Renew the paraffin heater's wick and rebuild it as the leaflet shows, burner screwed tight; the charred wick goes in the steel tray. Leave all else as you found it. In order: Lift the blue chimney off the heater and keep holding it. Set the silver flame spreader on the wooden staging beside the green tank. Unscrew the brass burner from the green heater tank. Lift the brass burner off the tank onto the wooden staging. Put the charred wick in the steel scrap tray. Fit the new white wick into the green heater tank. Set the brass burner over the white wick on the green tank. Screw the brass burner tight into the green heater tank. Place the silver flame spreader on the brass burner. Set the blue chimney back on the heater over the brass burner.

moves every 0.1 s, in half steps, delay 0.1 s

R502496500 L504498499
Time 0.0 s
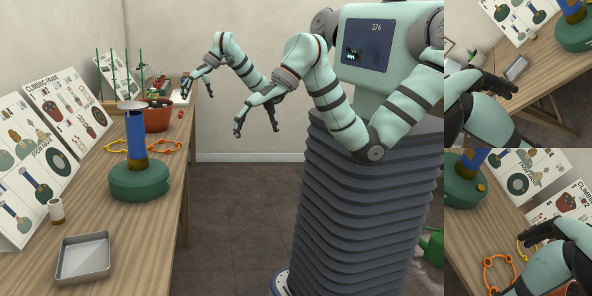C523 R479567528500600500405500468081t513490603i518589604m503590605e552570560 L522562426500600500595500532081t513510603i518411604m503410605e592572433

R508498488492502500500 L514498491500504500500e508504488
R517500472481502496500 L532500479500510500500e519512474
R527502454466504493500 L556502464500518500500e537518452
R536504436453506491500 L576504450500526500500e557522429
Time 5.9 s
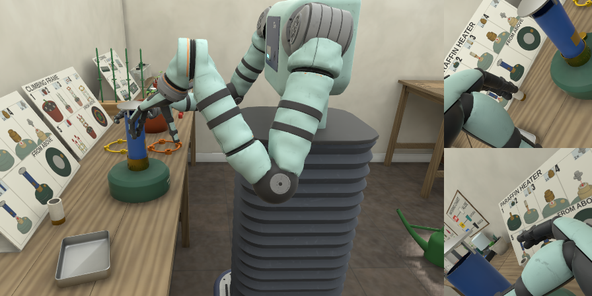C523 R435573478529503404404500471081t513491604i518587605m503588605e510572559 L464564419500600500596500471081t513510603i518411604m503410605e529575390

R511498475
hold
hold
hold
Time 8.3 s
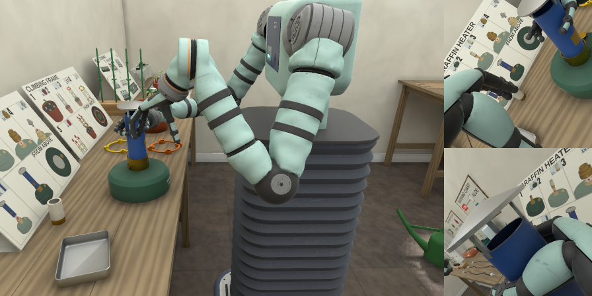C523 R442573455531504405405500469051t513511605i518587605m504561605e508573548 L464564419500600500596500471081t513510603i518411604m503410605e529575390

Rm500495500
Rm500495500
Rm500495500
Rm500495500
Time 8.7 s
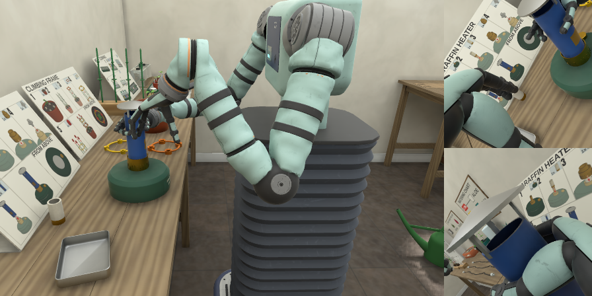C523 R442573455531504405405500469049t513509605i518587605m504555605e508573548 L464564419500600500596500471081t513510603i518411604m503410605e529575390

Rm500495500
Rm500495500
Rm500495500
Rt500506499i500496501m500498499
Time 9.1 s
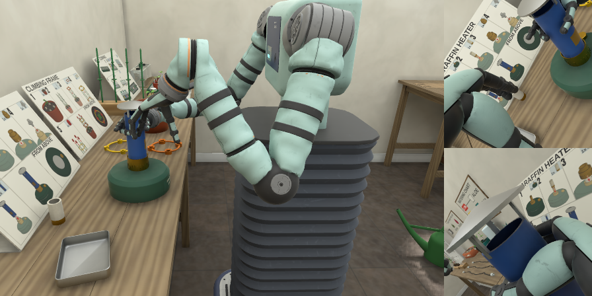C523 R442573455531504405405500469047t513509605i518587605m504549606e508573548 L464564419500600500596500471081t513510603i518411604m503410605e529575390

Rt501519497i500487503m500495497
Rt502531492i500479503m500491494
Rt502529492i499480502m500489494
R502498502t501524493i499484500m501483492
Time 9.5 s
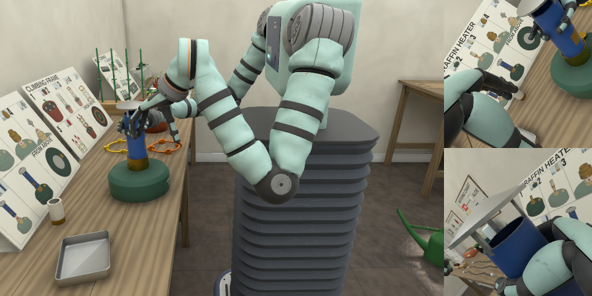C523 R442573455531504405405500469029t514521603i517575608m503548605e508573548 L464564419500600500596500471081t513510603i518411604m503410605e529575390

Rt500520494i500487498m501483492
Rt501521494i500489499
R502498502t501522493i500494499m501483492
R502494502t500522493i500499500 Lt500498501i500502501m500503500
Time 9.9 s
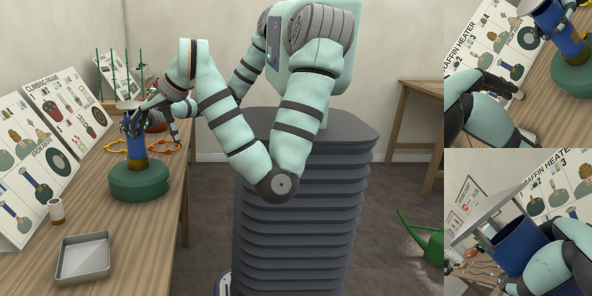C523 R442573455531504405405500469021t514522602i517564607m505547604e508573548 L464564419500600500596500471081t513510603i518411604m503410605e529575390

R502478502 Lt500492501i500508501m500508500
R502458502 Lt500489501i500511501m500512500
R502438502i500496500 L502496502500498500500t500487500i500512500m500512500
R502424502 L501496506500500500500t500489500i500511500m500512500
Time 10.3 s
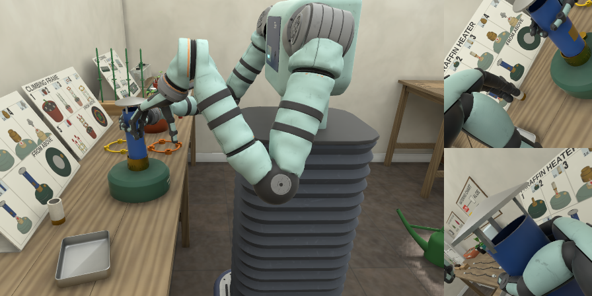C523 R442569455531504405405500469021t514523602i517566607m503547605e507572550 L464564419500600500596500471072t513503605i518419606m503418605e529575390

R502420502 L492498520500504500500t500495500i500501500m500504500
R502420508500502500500 L481500539500508500500t500489500i500507500m500505500
R502426532500512500500 L468502562500512500500t500497500i500502500m500502500e461502541
R505434562498526500500e519492555 L457502580500514500500t500497500i500504500m500505500e452500555
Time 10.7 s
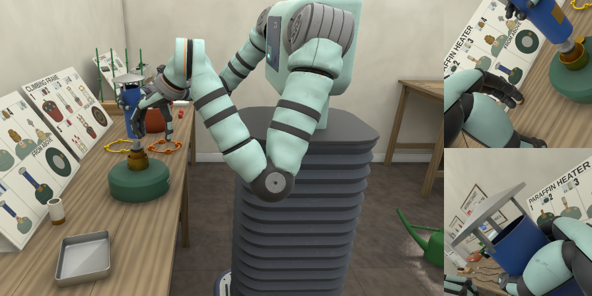C523 R442553456530504405405500470021t514523602i517566607m503547605e499564558 L462564423501600500595500468052t513492605i518427606m504428605e526574392

R507458595498540500500e578540533 L450502594500518502500t500493499i500504499e447494560
R508482617498550500500e618568507 L447502601500520502500t501479496i500513498m500507498e445486552
R507494625498554500500t499521493 L447504603500518502500t500498500i500502500m500502500e438472527
R505498624500556500500 L447506599500518502500t500507501i500497501m500499501e441468522
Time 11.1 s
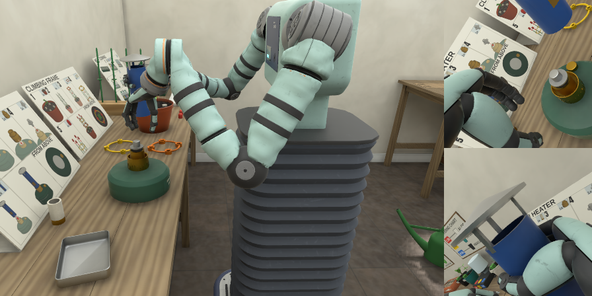C523 R441544474503504400400500497021t514523602i517566607m503547605e513570566 L450566443501600500590499456035t513482604i518435605m504433605e514573404

R502500612500554500500 L455520579500516502500i500494501m500497501e455474511
R504502599500548500500 L466534556502512502500e476484501
R503502575500536500500 L483540528e500500498
R502500551500524500500 L498536509
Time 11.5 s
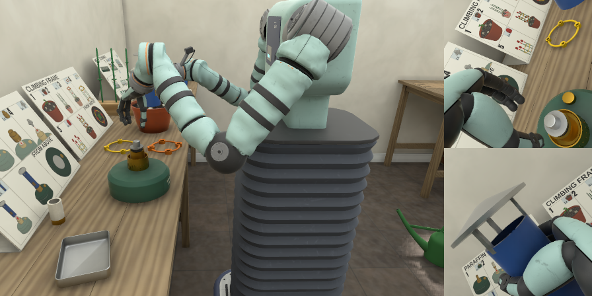C523 R441544500465504406406500535021t513523602i517566607m503547605e536579561 L440571460501600499584498446043t513488605i518433606m504432605e504567407

R503500526500514498500 L502522500
L502506498500500502500
hold
hold
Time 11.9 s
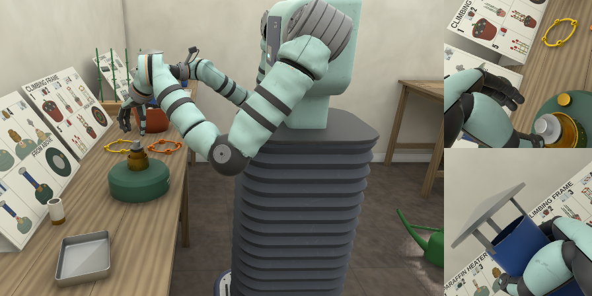C523 R441544507454504411411500546021t513523602i517566607m503547605e541581557 L440576462500600500584500446044t513488605i518432606m504432605e506568406

hold
hold
hold
R502498498t500520494m502482491
hold
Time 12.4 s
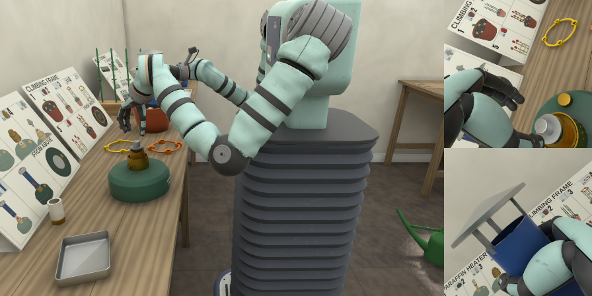C523 R440544507454504411411500546021t513523602i517566607m503547605e541581557 L440576462500600500584500446044t513488605i518432606m504432605e506568406

hold
hold
L502516500t500494500i500505500m500505500
L504534499
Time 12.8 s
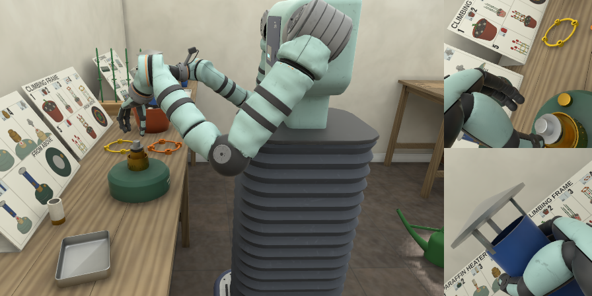C523 R440545507454504411411500546021t513522602i517565607m502546604e541581556 L439577462500600500584500446044t513488605i518432606m504432605e506568406

L504538497t500494500i500505500m500505500
L502534498t500495500i500506500m500505500
L502518500t500496500i500506500m500505500
Lt500496500i500506500m500505500
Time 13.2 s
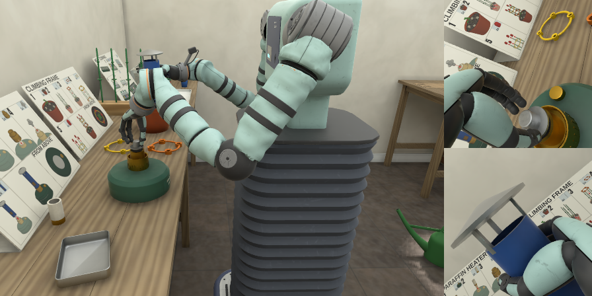C523 R440545507454504411411500546021t513522602i517565607m502546604e541581556 L440585461500600500584500446030t513481605i518440606m504439605e509570405

L502498500t500495500i500506500m500505500
Lt499495500i500506500m500505500
Lt499495500i500506500m500505500
Lt500500499i500506500m500505500
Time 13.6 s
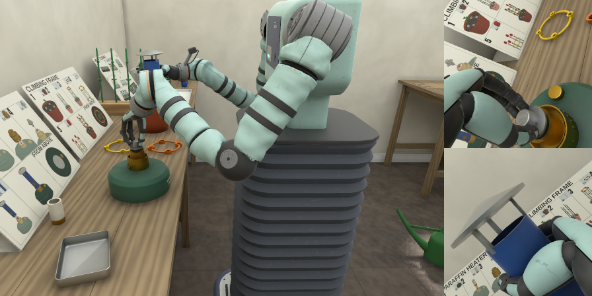C523 R440545507454504411411500546021t513522602i517565607m502546604e541581556 L440585461500600500584500446018t513477605i518447606m504445605e510571405

Li500502500m500505500
Li500501499m500505500
Lm500506500
Rt499520494m502483491 Lm500506499
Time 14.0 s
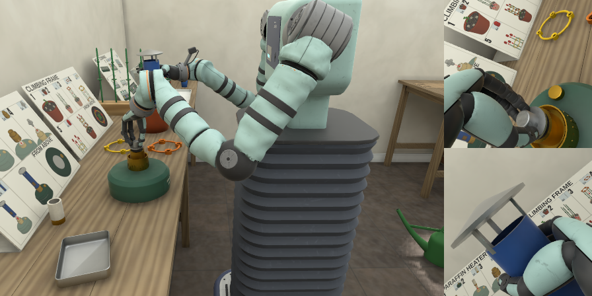C523 R440545507454504411411500546021t513522602i517565607m502546604e541581556 L439585461500600500584500446016t513478604i518449606m504451606e510571405

Li500502499m500501499
Lt500490498i500506498m500502498
L504494499t501484496i499510497m500503498
L502482500m500504498
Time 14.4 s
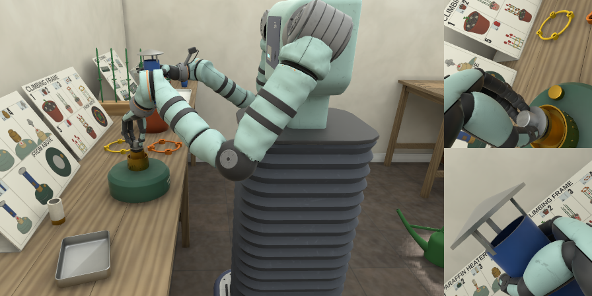C523 R440545507454504411411500546021t512522602i517565607m503546604e541581556 L440585461500600500584500446014t513477604i518450605m503453605e510571405

L502466500
L502450500
L499440496
L483450477500506500500
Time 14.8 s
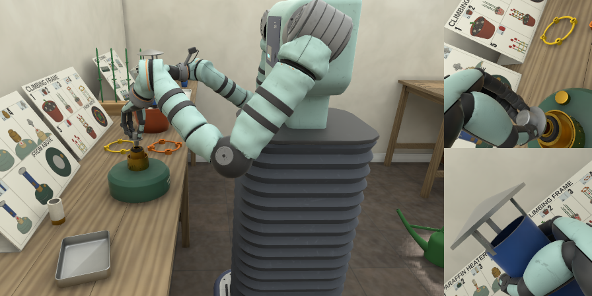C523 R440545507454504411411500546021t512522602i517565607m503546604e541581556 L439577461500600500584500446012t513476604i517450605m503453605e507569405

L463470457500512500500
L446506437500516500500t501486496i500511496m501505498
L438538425500518500500t501484495i500512496
L435552421500518500500t501482494i499513495m500506498e493488477
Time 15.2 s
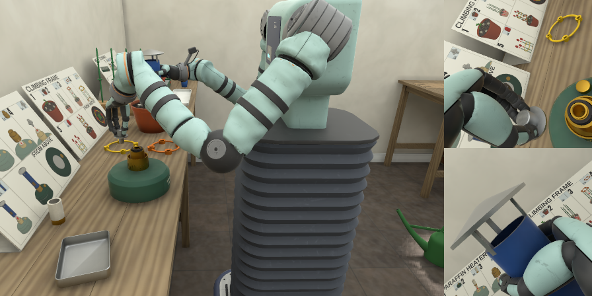C523 R440545507454504411411500546021t512522602i517565607m503546604e541581556 L430575451501600500578499438012t513476604i518450605m504453605e502564401

L437558423500520502500t502481493m500506497
L448572437500520502500i499513495
L462586453498520502500t502481494
L481596475498518502500
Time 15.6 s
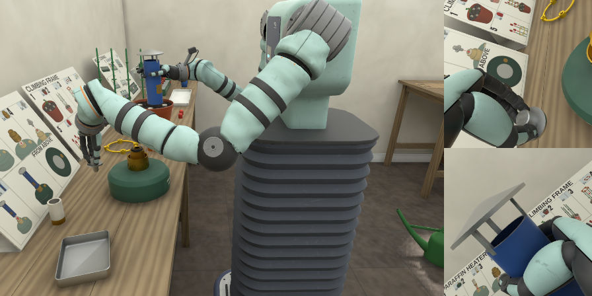C523 R440545507454504411411500546021t512522602i517565607m503546604e541581556 L417590436501600500568500427012t512476604i517450605m503453605e499561397

L496596491498514502500
L502578500498508502500
Rt500520495m501484492 L504556501
L504538501
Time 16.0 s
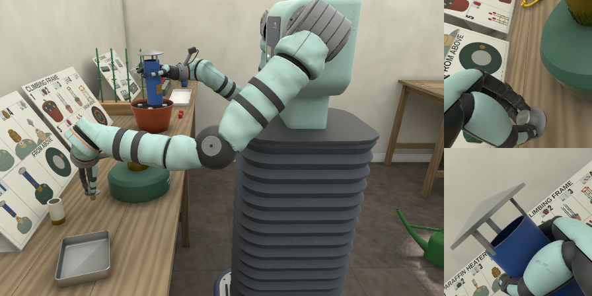C523 R440545507454504411411500546021t512522602i517565607m503546604e541581556 L415609434500600500561500421012t512476604i518450605m503454605e499561400

L504526501
L502512500t502484495i499512495m500504498
Lt502487496i499510496
hold
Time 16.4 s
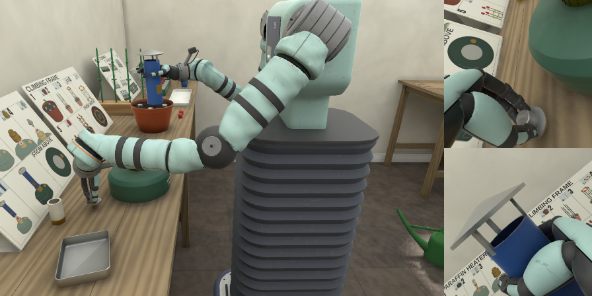C523 R440545507454504411411500546022t512521603i517565607m503546604e541581556 L415614434500600500561500421012t512476604i518450605m503453605e499562402

hold
Lt501493498i500505498m500502499
Lt499500500i501500500m500500501
Lt500501500i500499500m500499500
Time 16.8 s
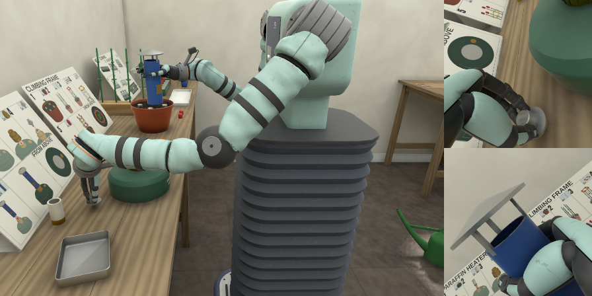C523 R440545507454504411411500546022t512522603i517565607m503546604e541581556 L415614434500600499561500421013t512476604i518450605m503453605e499562402

L502492500t500501500i500499500m500498500
L502472500t500502500i499498500m500497500
L502448502500504500500t500502500i500497500m500497500
Rt501521495 L502424502500518500500t500508500i500491500m500488500
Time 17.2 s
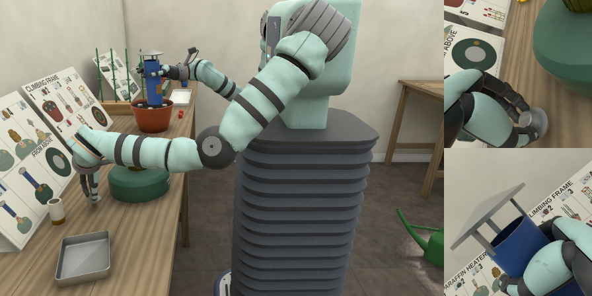C523 R440545507454504411411500546022t512522603i517565607m503546604e541581556 L415610434500600499561500421017t512479604i518447605m503451605e499562401

L502406500500534500500t500512500i500486500m500483500
L502404500500550498500t501516500i500483500m501482500
L504408501502562498500t501517500i500483500m501481500
L510416508502566498500t501517500i500483500m501482500
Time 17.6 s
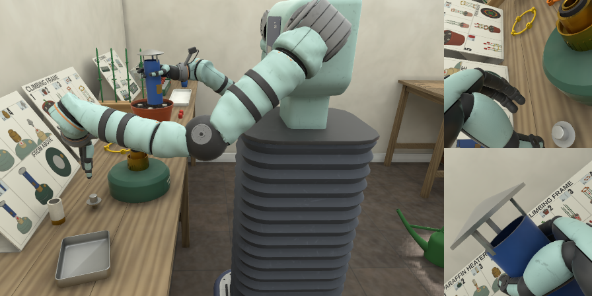C523 R440545507454504411411500546022t512521603i517565607m503546604e541581556 L416591434500600499536499407048t513492604i518431606m503432606e494555398

L518428519500568498500t500514500i500486500m500485500
L529444531500568500500t500507500
L539460541500568500500t500502500
L550476553500570498500
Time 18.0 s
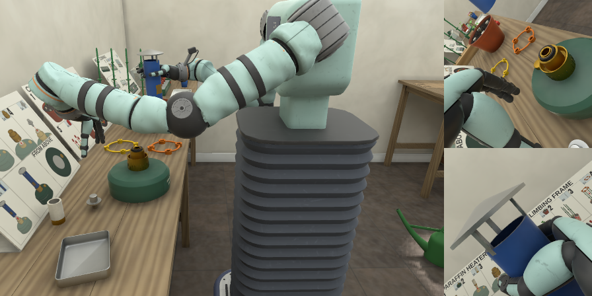C523 R440545507454504411411500546022t512521603i517565607m503547604e541581556 L420578439499600499486499401081t513508604i518415605m503415606e485545400

L558488562502570498500
L562494565502568498500e489496545
L563498567500568498500e491498547
L558510562500562498500e492496542
